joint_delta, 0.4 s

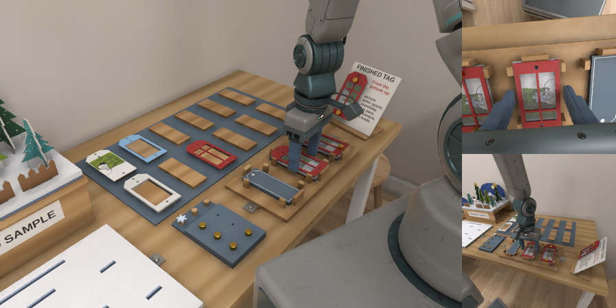R joints 12 37 1 131 -2 13 -30, 423 -71 34, 0 1 -100, -34 94 1, 64. Torso joints 561. Base. Camera -57 378 496, 71 -40 -58, -49 -87 1

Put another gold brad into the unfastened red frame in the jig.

R482465499519505515513500 B500500500
